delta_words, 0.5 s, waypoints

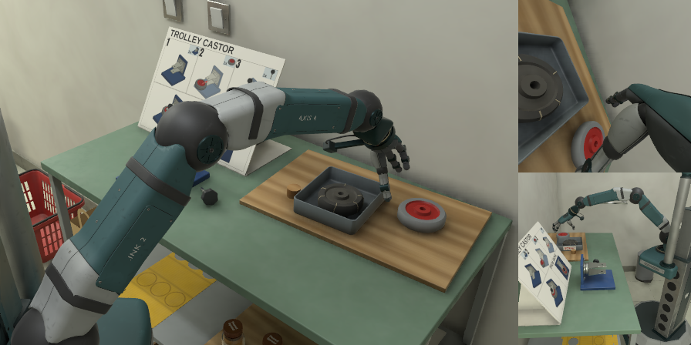R 292 593 937, 35 92 -16, 42 1 91, 96, tips 15 -20 118, 21 111 122, 4 115 121. Base. Camera 1550, 0 52 85, 100 -1 0

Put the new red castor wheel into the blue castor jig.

R right 62 down 6 near 18 cw 5t500500500i500504497m500500500 B500500500
